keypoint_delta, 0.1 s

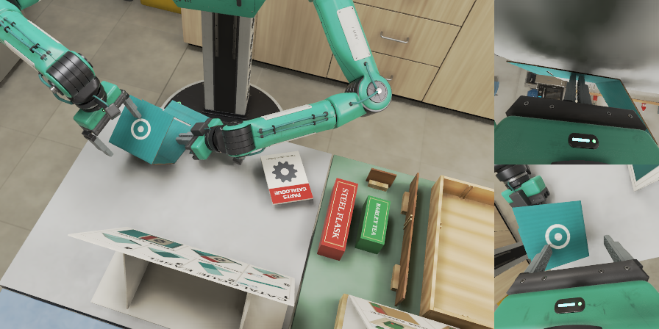R -254 897 684, 32 95 4, -49 20 -85, 104. L -127 1037 774, -72 56 40, -48 0 -87, 5. Base. Camera 1053, 4 83 56, 100 -5 0

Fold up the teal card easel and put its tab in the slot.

R525505544498505497491498486 L499511502502506495506505503 B500500500
